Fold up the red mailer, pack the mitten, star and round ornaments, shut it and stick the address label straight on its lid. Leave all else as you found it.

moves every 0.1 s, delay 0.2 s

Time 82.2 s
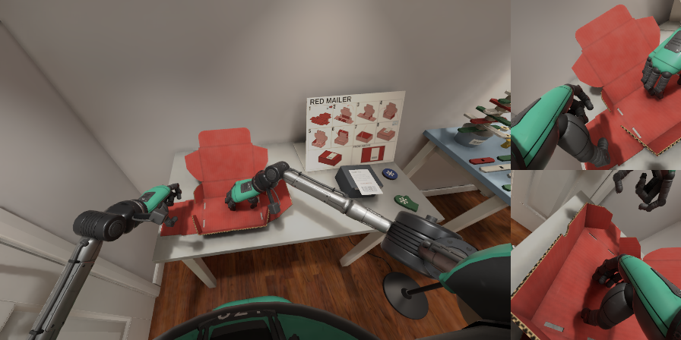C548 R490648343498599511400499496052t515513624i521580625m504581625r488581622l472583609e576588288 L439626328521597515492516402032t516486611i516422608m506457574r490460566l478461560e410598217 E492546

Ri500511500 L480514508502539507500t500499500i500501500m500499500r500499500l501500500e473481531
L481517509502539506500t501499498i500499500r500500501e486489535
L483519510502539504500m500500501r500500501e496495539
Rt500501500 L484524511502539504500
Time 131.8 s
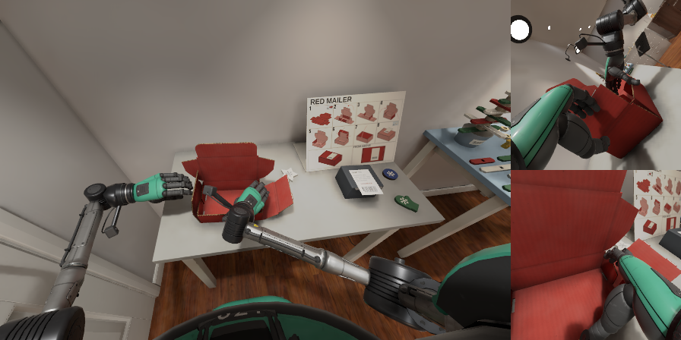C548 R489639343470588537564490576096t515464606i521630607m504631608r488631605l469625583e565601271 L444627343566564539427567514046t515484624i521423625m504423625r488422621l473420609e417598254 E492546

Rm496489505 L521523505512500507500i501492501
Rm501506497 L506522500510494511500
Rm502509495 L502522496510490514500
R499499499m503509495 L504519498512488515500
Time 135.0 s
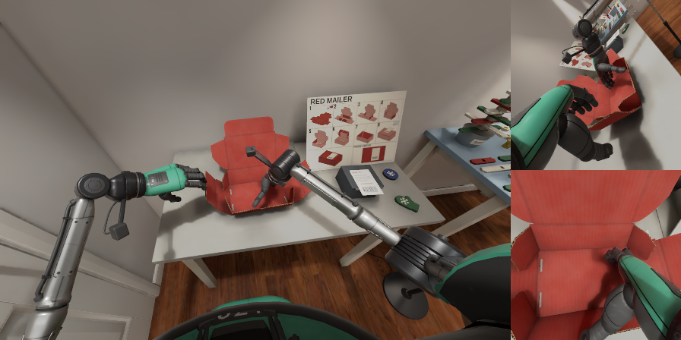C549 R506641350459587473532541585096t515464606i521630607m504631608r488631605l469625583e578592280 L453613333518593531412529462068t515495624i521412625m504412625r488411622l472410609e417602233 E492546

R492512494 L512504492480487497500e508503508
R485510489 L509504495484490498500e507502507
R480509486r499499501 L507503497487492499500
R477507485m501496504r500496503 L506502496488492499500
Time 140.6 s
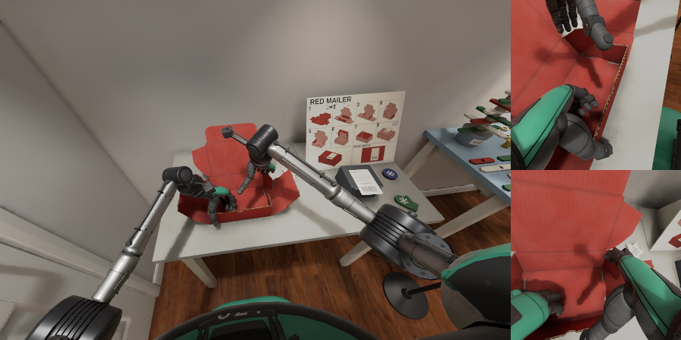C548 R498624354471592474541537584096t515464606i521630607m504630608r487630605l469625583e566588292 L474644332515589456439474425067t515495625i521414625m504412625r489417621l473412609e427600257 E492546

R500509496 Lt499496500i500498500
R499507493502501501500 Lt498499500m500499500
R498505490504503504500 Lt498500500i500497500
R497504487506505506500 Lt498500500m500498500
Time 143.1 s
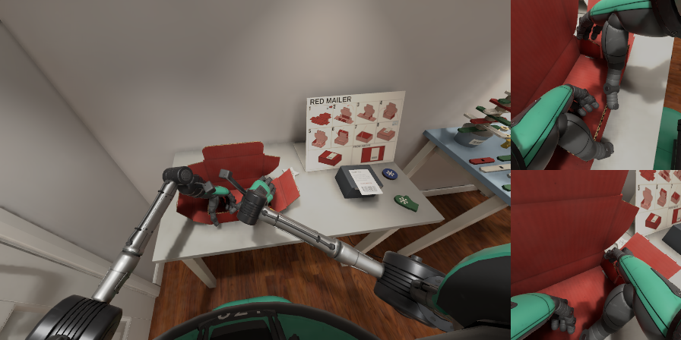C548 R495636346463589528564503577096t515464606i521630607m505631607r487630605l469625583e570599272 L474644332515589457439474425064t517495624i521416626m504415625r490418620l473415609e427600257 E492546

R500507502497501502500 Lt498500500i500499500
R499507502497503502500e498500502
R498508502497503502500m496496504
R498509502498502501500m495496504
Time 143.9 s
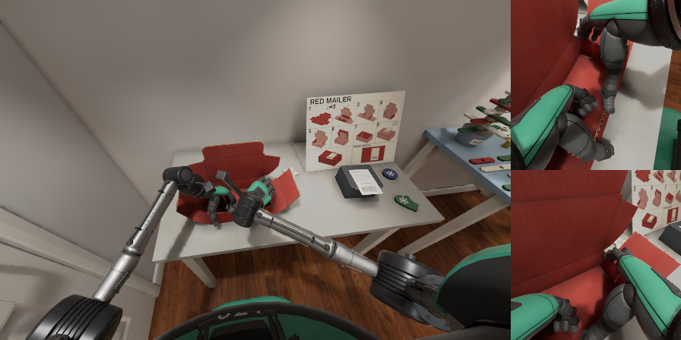C548 R494637347466589531567500574096t515464606i521630607m506632607r487630605l469625583e568600273 L474644332515589456439473425067t517496624i521414626m504414625r490418620l473415609e427600257 E492546

hold
hold
R501508502494501503500t499500500m492492505
R501506502492502504500m492491506
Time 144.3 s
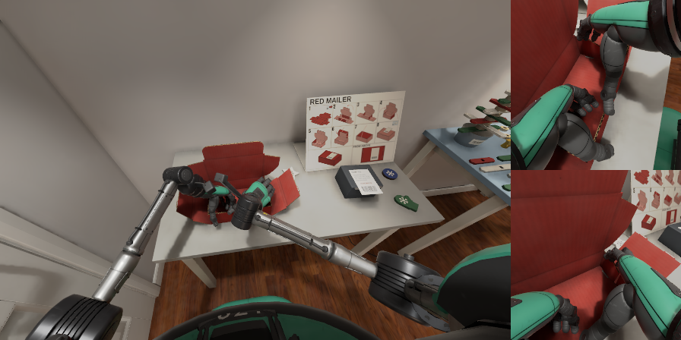C548 R494637347467589532567498574096t516463606i521630607m506633607r487630605l469625583e567600273 L474644333515589456439473425068t516497624i521414626m504414625r490418620l473415609e427600257 E492546

R500507502
R500509502495502502500m491491506
R500511501497502501500m491490506
R500512501497501501500
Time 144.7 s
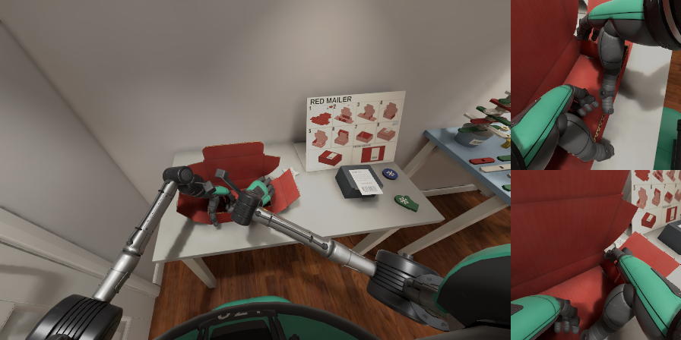C548 R494637347467589530568501573096t515463606i521630607m506632607r487630605l469625583e567600273 L474644332515589456439473425068t516497624i521414626m504414625r490418620l473415609e427600257 E492546

R500512500498501501500m490490506
R500512500498501501500
R500512500m490489506
Rt499501501
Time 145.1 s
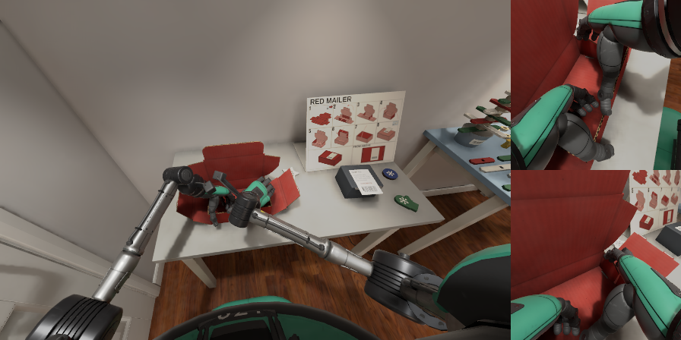C548 R494637347469589533569498572096t516463605i521630607m505632608r487630605l469625583e566600273 L474644332515589456439473425068t516497624i521414626m504414625r490418620l473415609e427600257 E492546

hold
Rt498501502
Rm490488506 Lr499499501
Rt498502502 L495508496i500499500m500496501r498497501l500498500
R500512500497501501500t497502501 L494504495t499500500i500497500m500495501r498493502l500497500
L492496494i500495500r498492501l500492499
Rm490487506 L490488493m499498500l500494499
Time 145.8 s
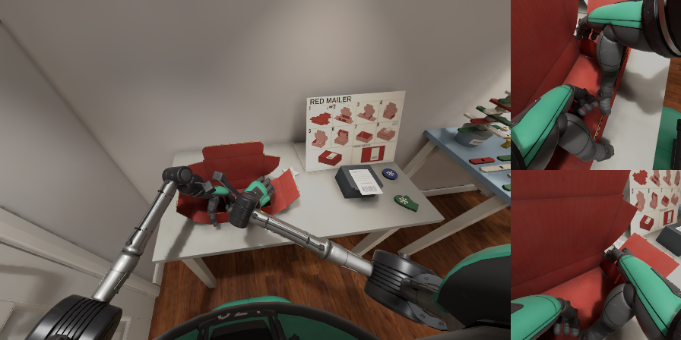C548 R494637347469589533569498572096t516463606i521630607m505632608r487630605l469625583e566600273 L473644332515589456439473425069t516497624i521413626m505412625r490416620l472414609e427600257 E492546

Rt497502502 L489475495r498496500
L490463497r499498500l500499500
Rm492487506 L492458499501499501500
L492457502504497503500
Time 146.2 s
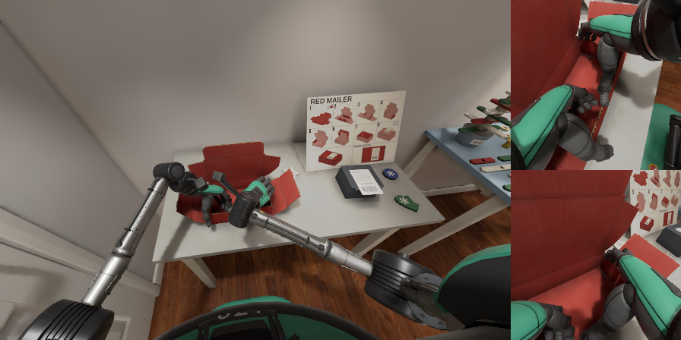C548 R494637347470590533569497572096t515463605i521630607m503632608r487630605l469625583e566600273 L470636329514588454440471426073t515497624i521409626m504409625r488408621l472407608e425600255 E492546

L495459507511493508500r500501500
Rm492486506 L497462512519490513500
Rt497503503 L500466514523487516500
Rm493486506 L501470514523487515500
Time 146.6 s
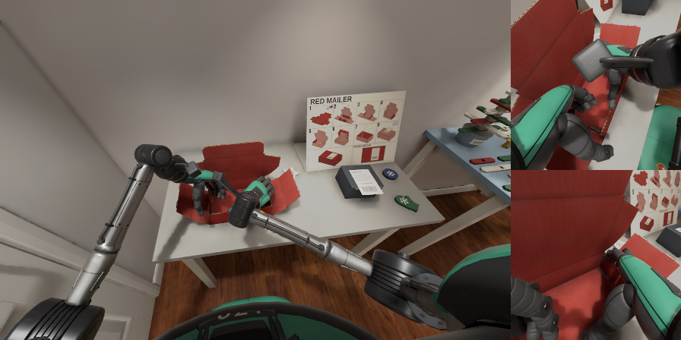C548 R494637347470590533569497572096t515463605i521630607m503631608r487630605l469625583e566600273 L467619331510593465448476418073t515497624i521409626m504409625r487408621l472408608e421599256 E492546

L501481510515492509500
L500493505506497504500
hold
Rm493486506
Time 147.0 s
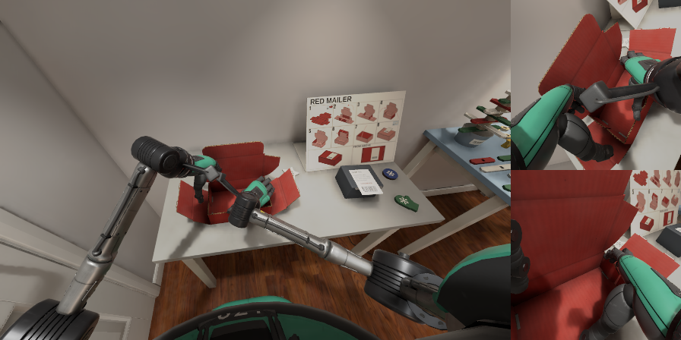C548 R494637347469589532569497573096t515463606i521630607m503631608r487630605l469625583e566600273 L466609336497600492464491407073t515497624i521409626m504409625r487408621l472408608e419598255 E492546

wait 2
L500502502
Rm494485507
Rt497504503
hold
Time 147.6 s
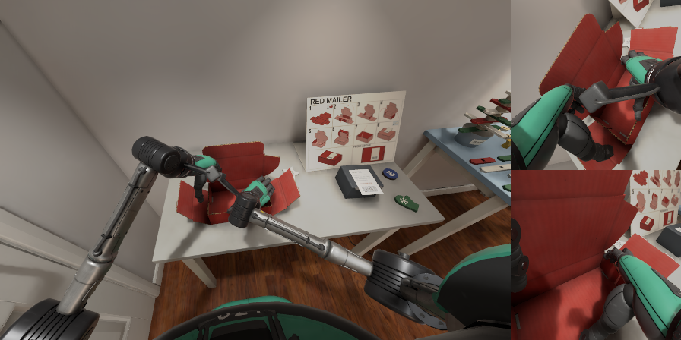C548 R494637347469590532569497572096t515463606i521630607m503631607r487630605l469625583e566600273 L466609336497600492464491407073t515497624i521409626m504409625r487408621l472408608e419598255 E492546

hold
L501500514
L503498526
Rt497504504 L503496533
Rm494485507 L503496533
L502496533r500499500
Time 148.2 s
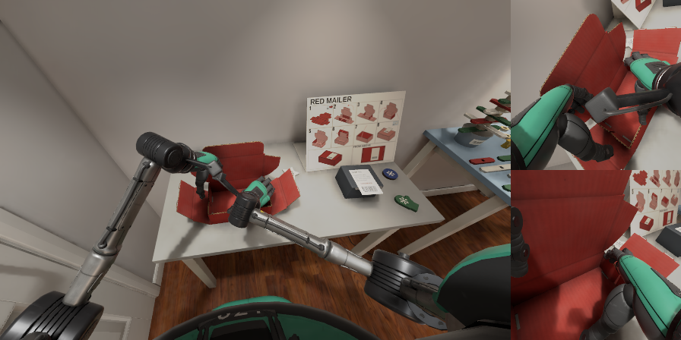C548 R494637347470590533569497572096t515463606i521630607m504631608r487630605l469625583e566600273 L467609341497600492464491407073t515497624i521409626m504409625r487409621l472408608e420597259 E492546

L503497531
L502498521
Rt496504503
L500500503l499496499
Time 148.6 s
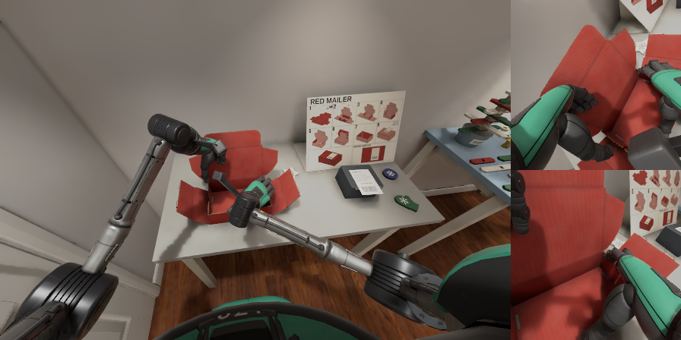C548 R494637347469590532569497572096t515463606i521630607m504631608r487630605l469625583e566600273 L468607353497600491463491407073t515497624i521409626m504409625r488409621l473409609e424593269 E492546

hold
L499501499t500497500i500501500m500503500r500503500l499502500
L495501483t500491500i500507500m500508500r500509500l500507501
L488502465500501500500t500488500i500511500m500512500r500512500l500508501
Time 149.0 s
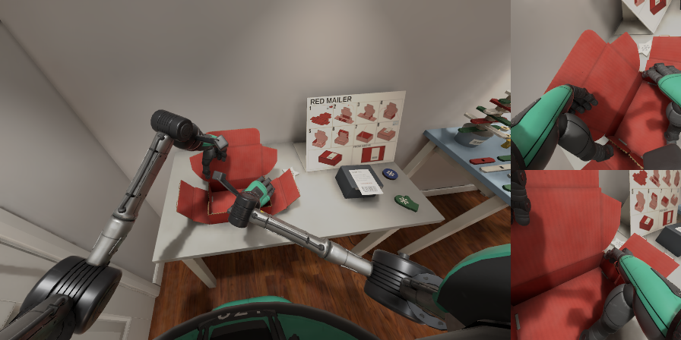C548 R494637347469590532569497572096t515463606i521630607m504631608r487630605l469625583e566600273 L468607355497600492463491407073t515497624i521409626m504409625r488408621l473409608e425593270 E492546

L480504456502504499500t500495500i500511500m500510500r500505500l500506500
Rm494485508 L472507458505507497500t500496500i500504500r500505500l500505500e473512447
L460513470510512495500t500501500m501500500
Rt496505504 L450517481515517493500t500492499i500504499m500502499
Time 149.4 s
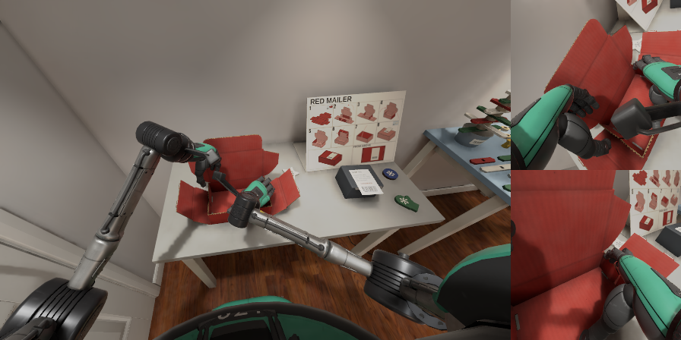C548 R494637347470590533569497572096t515463606i521630607m504630608r487630605l469625583e566600273 L464607343497600494462493408053t516487624i521419626m504420625r488419621l473417609e419596260 E492546

L445519487517520492500t499499500i500503500m500501500e465489437
L443519488518521492500t500495500i500503500m500502500e473486445
Rm495485507 L442520489518520492500t500501500i500499500m500500501e481486457
L445519491518518493500i500499500e490491471
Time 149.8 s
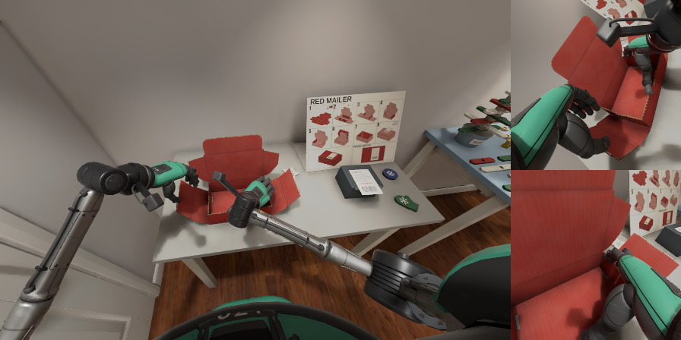C548 R494637347470590533569497572096t515463606i521630607m504631608r487630605l469625583e566600273 L446613334506599513443514419046t515483624i521423625m504422625r488422622l473420609e405596235 E492546

L464512496512511495500m500499500e496496486
L486505500
hold
hold
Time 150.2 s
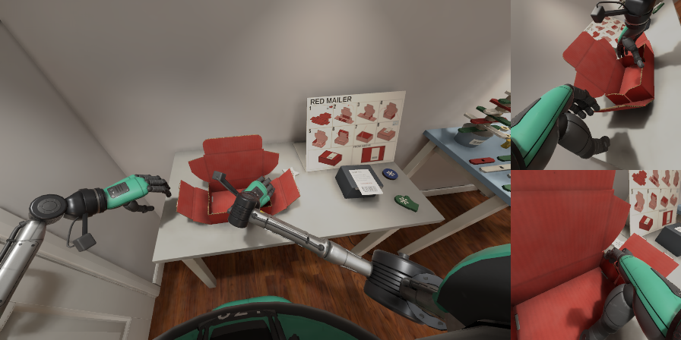C548 R494637347470590533569497572096t515463606i521630607m504631608r487630605l469625583e566600273 L426619331521592532428537441047t515484624i521422625m504422626r488422622l473420609e400592222 E492546

hold
R500513499 L500515504504504497500
R501513499497499502500 L501529506508508494500
L502537507510510493500
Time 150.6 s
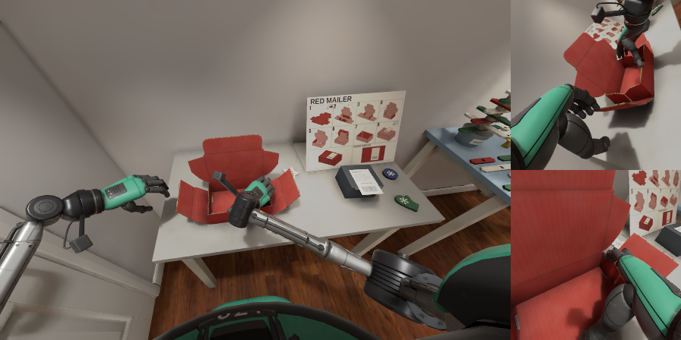C548 R494637347470590533569497572096t515463606i521630607m504630608r487630605l469625583e566600273 L426619331522592532428537442047t515484624i521422625m504422625r488422622l473420609e399592222 E492546

R501514499 L504533508510511493500
L516521512509513493500
L529506516508515493500
L532494516511516494500
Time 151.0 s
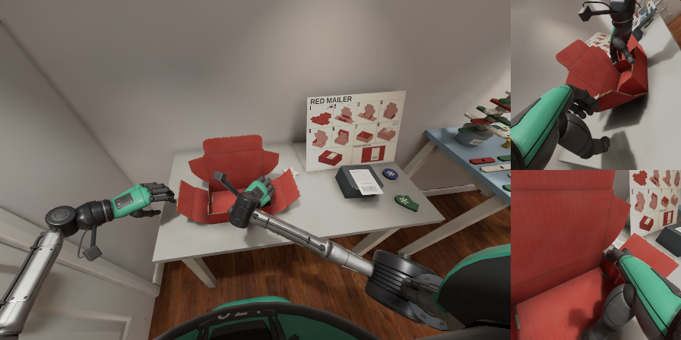C548 R494637347469589533569497572096t516463606i521630607m504630608r487630605l469625583e566600273 L427631333535585540425551457047t515484624i521422625m504422625r488422622l473420609e406597226 E492546

L529488513514517494500
Rm494485506 L530487512515518494500
Rt495505504m493485506 L534489514515518495500
L537494516516516499500
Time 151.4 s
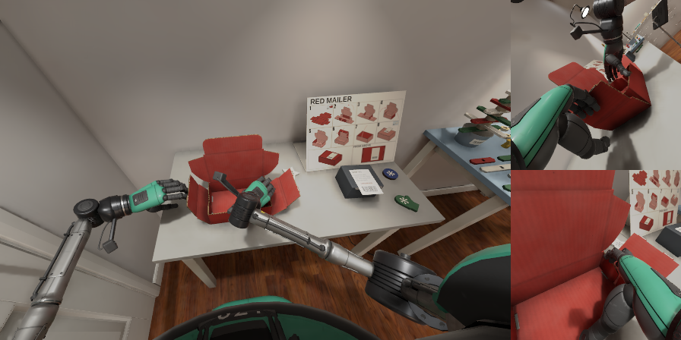C548 R494637347469589533569497572096t516463606i521630607m505630608r487630605l469625583e566600273 L440630338552574543424563484047t515484624i521422625m504422625r488422621l473420609e411599238 E492546

L536499517516514502500
Rt494505504 L523501512510509503500
L509501506
hold
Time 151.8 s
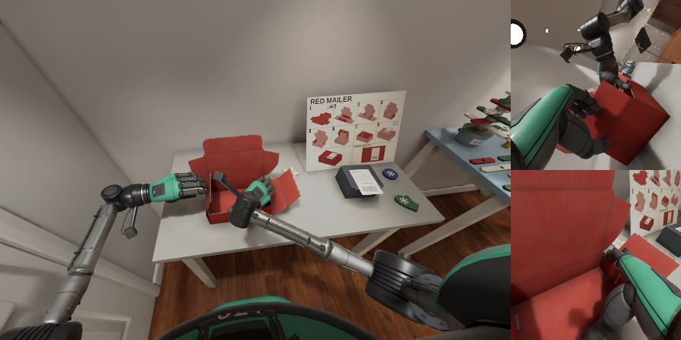C548 R494637347469589533569497572096t516463606i521630607m504630608r487630605l469625583e566600273 L455627344564562545426565517047t515484624i521423625m504422625r488422622l473420609e417599250 E492546

L500500501500500500500
L502502502501500500500
Rm493485508 L510507504507502501500
L517514507512502503500
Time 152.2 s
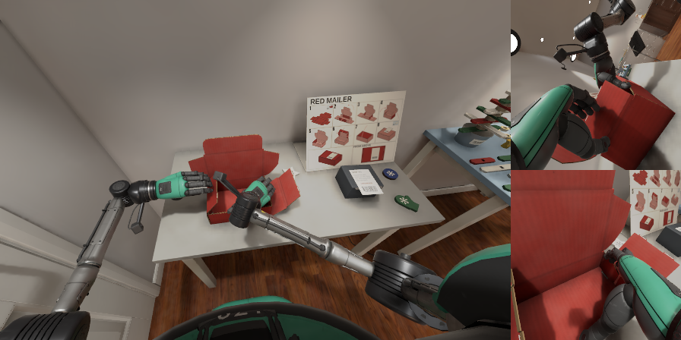C548 R494637347469589532569497572096t516463606i521630607m504630607r487630605l469625583e566600273 L457626345565561545426563521047t515484624i521423625m504422625r488422622l473420609e418599252 E492546

L514520505511499507500
Rt493506504 L506522502507495510500
L501516500504495508500
Lt500499501
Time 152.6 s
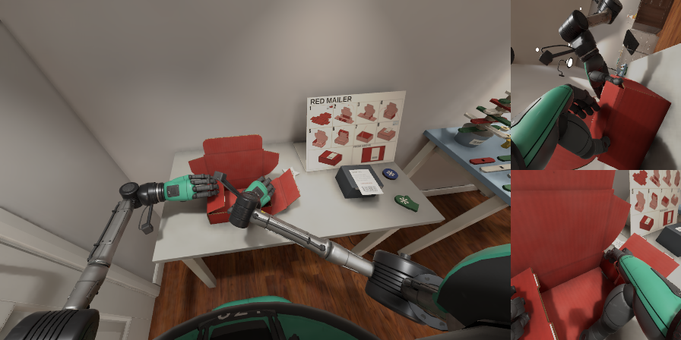C548 R494637347469589533569497572096t516463606i521630607m504630608r487630605l469625583e566600273 L462631347563558552423557530048t515485624i521421625m504422625r488422622l473420609e420600253 E492546

Li501503500
Lt500496500i501502500m500501500r500504500l500504500
L500503501500500501500t501492499i500504500m500502500
Rm492485508 L503509501504495507500
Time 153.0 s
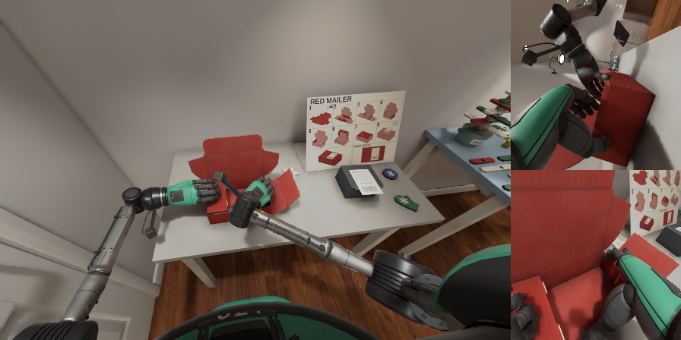C548 R494637347469589533569497572096t515463606i521630607m504631608r487630605l469625583e566600273 L462634346557560557419551528049t515484625i520419626m504422625r488422622l473420609e421601249 E492546

L506516502508491513500i500505499m500502499r500502500l500502500
L506518506511488515500t501497500r500502500
Rm492485507 L504517511512488514500t502499500i501503500m500501500
L502512511508492509500t501500500i501501500
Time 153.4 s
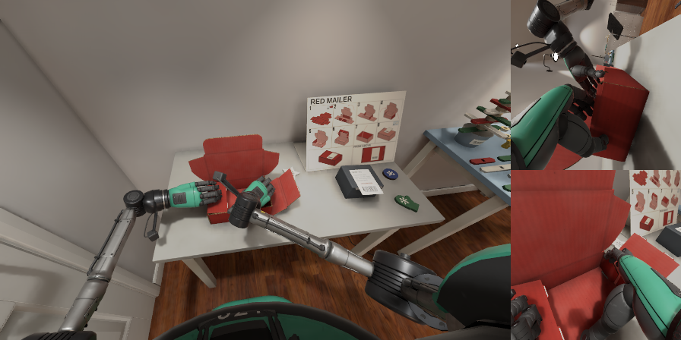C548 R494637347469589533569497572096t514463606i521630607m504631608r487630605l469625583e566600273 L462637347548561563413542526043t514480624i520421625m504424625r488426622l473424609e422602245 E492546

Rt495506504 Lt501500500m500499500
R501514499 Lm500499500
Lt500500501
hold
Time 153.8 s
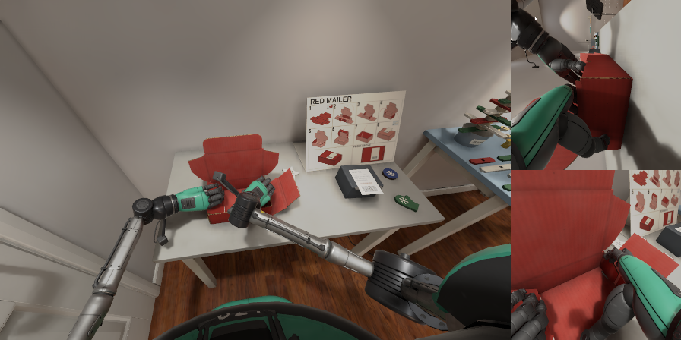C548 R494637347469589533569497573096t514463606i521630607m504631608r487630605l469625583e566600273 L462641350532558575406527519044t515482624i521420625m504425625r488427622l473425609e424604240 E492546

Rm492485506 Li500501500
L500503502499499501500t500492498i500506500m500502500
Rt496506504 L499505502499498502500t501485497i500509500m500503500
Rm492485506 L498507501499497503500t501484496i500511499m500505499r500501500l500501500
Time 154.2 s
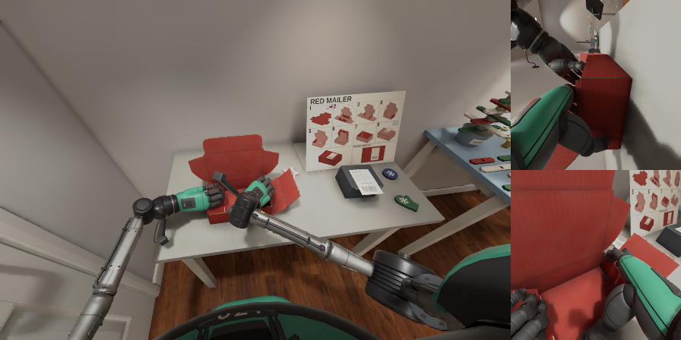C548 R494637347469589533569497573096t514463605i521630607m504630608r487630605l469625583e566600273 L462641350532558575406527519046t515483625i521420625m504424625r488427622l473425609e424604240 E492546

L499508501499496503500t502485497i500511499m500505499r500502500l500503500
L500508501499496503500t503485497i500511498m500505499r500503500l500504500
R501514499497500501500 L500508500499495504500t504485497i500510499m500504500r500503500l500504500
Rt496505504 L500508500499495505500t505484497i500509499m500504500r500503500
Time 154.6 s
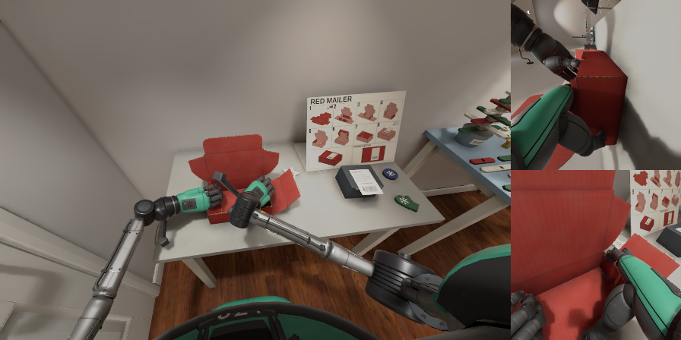C548 R494637347469589533569497573096t514463605i521630607m504630608r487630605l469625583e566600273 L461643350526560576404524514031t513474623i521427625m504430624r488429621l473427609e424604239 E492546

L500507500500495505500t505483496i500509499m500504500r500504500l499503500
L499507500500494505500t505482495i499509498m500504499r500504500l499504500
Rm502506498r501500500 L499506499500494505500t505482494i499511497m500505499r500504500l500504500
Rm505512496 L499506499501495504500t505482494i499512497m500504499r500503500l500504500
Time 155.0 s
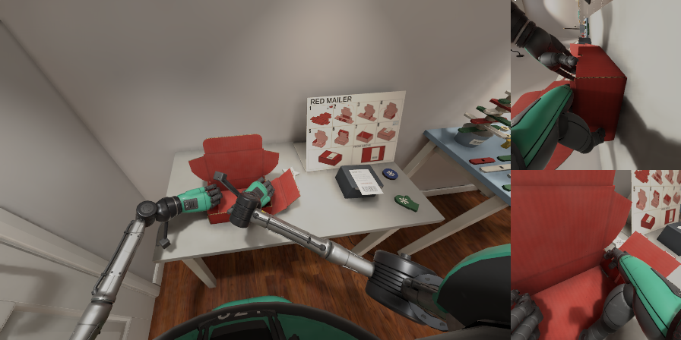C548 R494638347468590530568500573096t517463605i521630607m498617613r486631604l469625583e566600273 L460643350517563576402518507020t514469623i521432625m504435624r488433621l472431609e424604237 E492546

R501508500m505513495 Lt505483494i500514496m500505499r500503500
Rt493506504m503511494r502498501 Lt505482494i500514496m500506499l500502500
Rm502510494r502497502 Lt505481493i500515496m500507498r500502500l500502500
Rt492506504m501510494 Lt505479492i499515496r500502500l500502500
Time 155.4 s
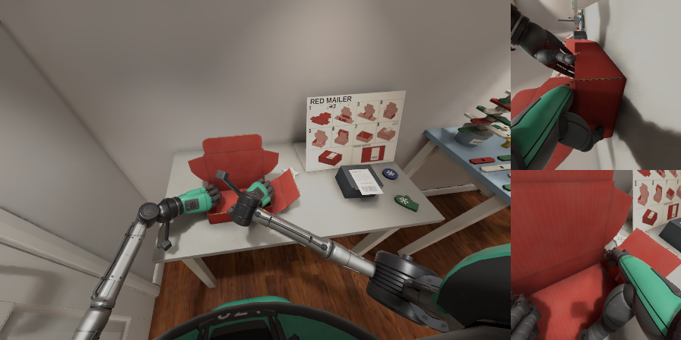C548 R494638346466589529568503573096t517463606i521630607m503625611r486633603l469625583e567600272 L459644350511564576401514502014t514465622i521434625m504437624r488437621l472435609e424604234 E492546

Rm501510494r503496503 Lt506478491i499516495m501507497l500502500
Rm500510494 Lt506476490i499517494m501508497r500502500l500502500
Rt492506504m498509495r503495504 Lt506475489i499517494m500509497
Rm497509495
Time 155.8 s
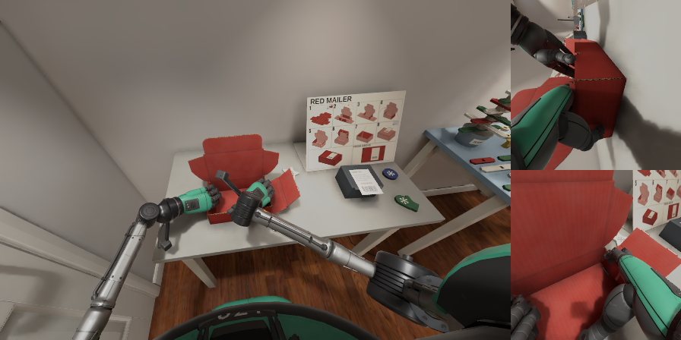C548 R494638346466589529569503573096t516463606i521630607m507628609r486633602l469625583e567600272 L459644350510564576401514501012t514464623i521436625m504438624r488439621l472438609e424604234 E492546

Rr503494504 Lt507473488i499518494m500510497r500502500l500501500
Rm496509495r504493504 Lt507472487i499519493m501510496
Rr504493505 L501507501t508470486i499519493r500502500l500502500
Rm495509495r504492505 L502510501m501510495r500505498
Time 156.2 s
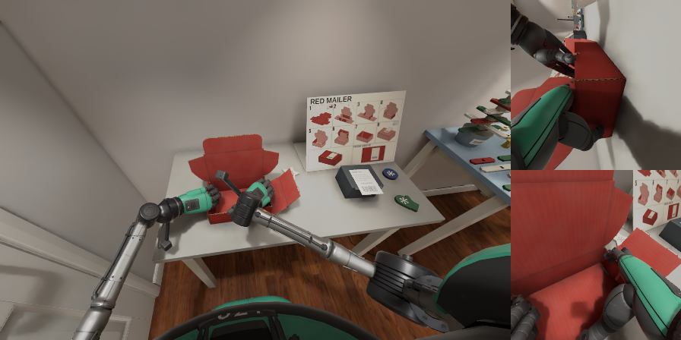C548 R494638346466589529568503573096t515463605i521630607m507629608r486633603l469625583e567600272 L459644350510564576401514501011t514464623i521437625m504439625r488441622l472439609e424604234 E492546

Rm494509495 L502512501
Rr504491506 L503514501t506469485i500517494m500508497r500505498
Rt497506505m493508495r504490506 L503515501502501501500
Rt498506505m492508495 L503515501
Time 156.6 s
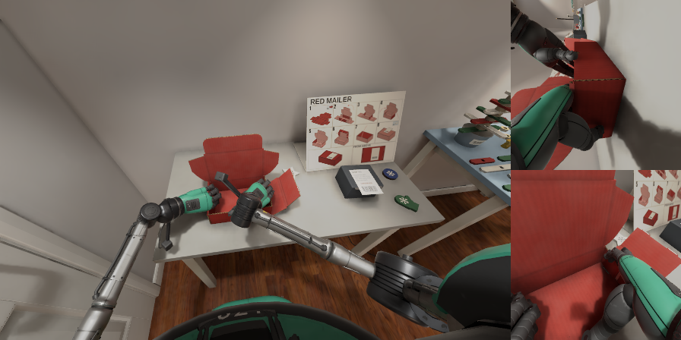C548 R494639346466590529568502574096t512463605i521630607m507631608r487634603l469625583e567600273 L459644350510564576401514501009t513464623i520439624m505440624r487442621l473441609e425605235 E492546

Rr504489506 L503515501
Rt499505504m491508495r504489507 L503515501
Rt500505504
Rt500505504m490509495r505489507 L503516501
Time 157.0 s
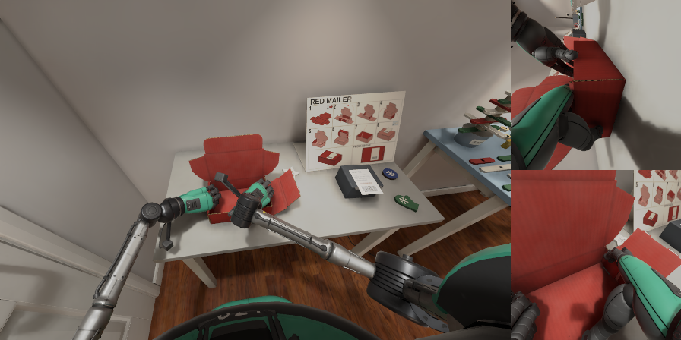C548 R494639346466590529567501574096t512464606i521630607m507630608r487633603l469625583e567600273 L459644350509565575401514500006t512463622i521442624m504442624r487442621l473441609e425604235 E492546

Rt501505504r505488507
Rm490509494 Lt507470486i499512495
R502507505500502499500t501505505m489509494
hold
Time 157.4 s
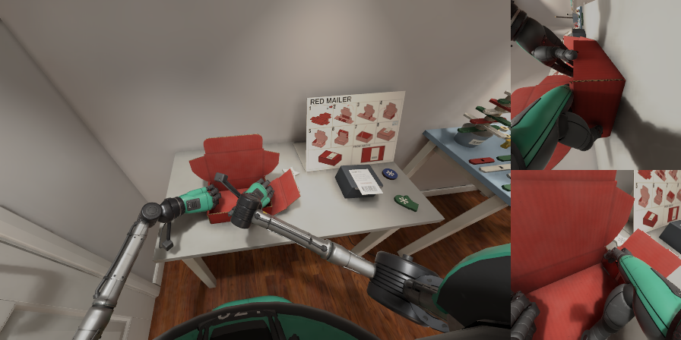C548 R494639346467590529567501574096t513463606i521630607m506630609r487632604l469625583e567600273 L459645351509565575401514499005t511463622i521443624m504442624r487443621l472441609e425604236 E492546

Rt501505504m488509493r506487507
Rt502505504
Rm488509493 Ll500502500
hold
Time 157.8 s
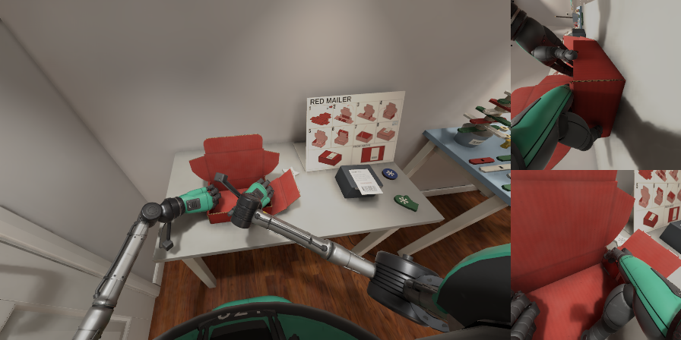C548 R494639346467590529567501574096t513463606i521630607m506630609r486632604l469625583e567600273 L459645351508566575401514499005t511463622i521443624m504443624r487443621l472440609e424604236 E492546

Rt502505504m487509493r507487507 Lt508472487i500510495l500501500
Lt507479492i500507497m500503499r501503499
Rt503505504m487510492r507486507 Lt506484495i500504499m500501500r501502499
Rm486510492 Lt505488496i500502499
Rr508486507 Lt505490497i500501499m501500500r500501500
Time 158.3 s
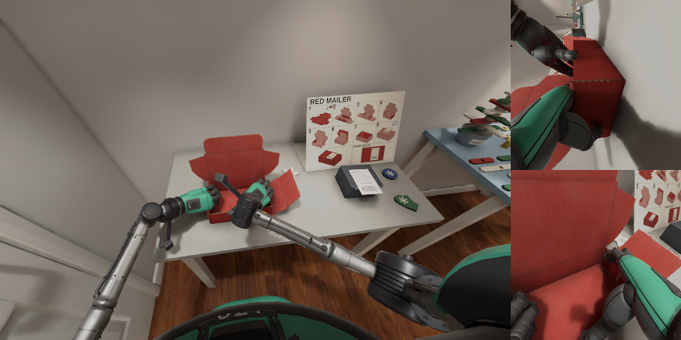C548 R494639346467590529567500575096t514463606i521630607m506629609r486632604l469625583e567600273 L459645351508565575401514499005t511463622i521443623m504443624r487443621l472441609e424604236 E492546

L503516501t505491498i499500500m500499500l500500499
Rm485511492 Lt505492498i500499500
Lt505493498
Rm485511491 Lt505493498i500499500
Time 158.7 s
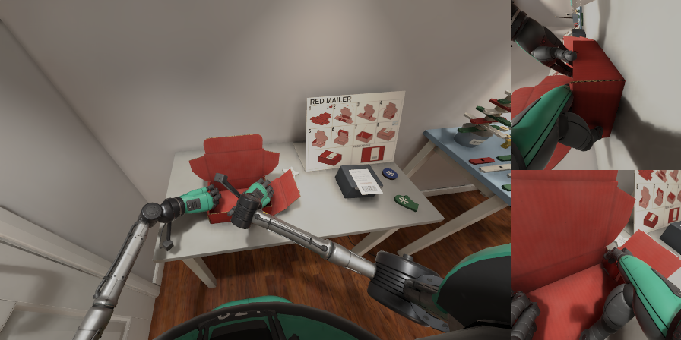C548 R494639346467590529567500575096t515463606i521630607m506629609r486631604l469625583e567600273 L459645350509565575401514500007t511465623i521443624m504442624r488443621l472441609e425605235 E492546

Rm485512491r509486507 Lt504493499l500499501
Rm484512491 Li500499501
Lt504492498
R502506504 L501512500t505482493i500505498m500502499r500502499l500502500
Rm484513491r510486508 L500508499t507471487i499512495m500506498r500504498
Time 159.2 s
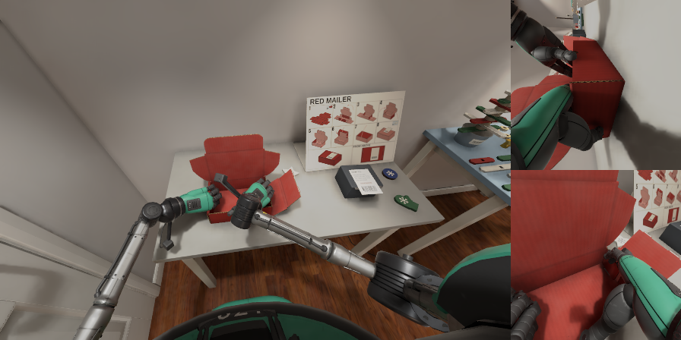C548 R494639346467590530567500574096t515463606i521630607m505629609r486631604l469625583e567600273 L459645351509565575401514500009t512465623i521441624m504442624r487443622l472440610e424604236 E492546

R502506503m484513490 L499504499t507469485i499513495m500506497
Rr511486508 L499500499t507468485i499513495m501507497l501503499
Rt502506504r511485508 L500503499i500512495
R502506502 L501506499
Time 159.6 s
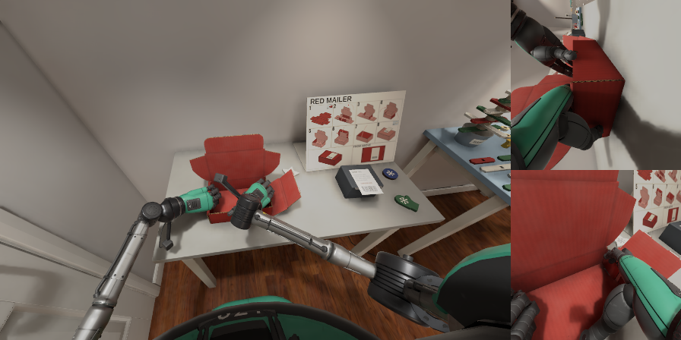C549 R494638345467590530567500574096t515463606i521630607m505629609r486632604l469625583e567600272 L459645350509566575401513500004t512463623i520444623m504443623r487443621l472441610e424604235 E492546

Rm483513490 L501508499
Rr512484508 Lm500507497
Rt502504504
hold
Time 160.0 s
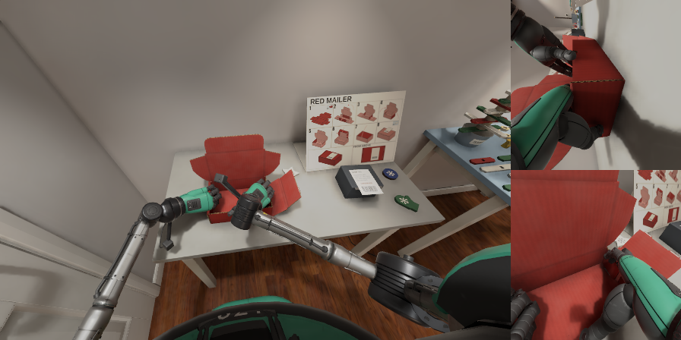C548 R494639345467590529567500574096t515464606i521630607m505630609r486632604l469625583e567600272 L459645350509565575401513500004t513463623i521444623m505443624r487443621l472441609e424604235 E492546

Rm483513489 Lt506468484
Rt502504503r512483507 L501510499
Rm482513489 L502512499
Rr513483507 L502514499
Rt501504503r513483508 L502515499
L502516499
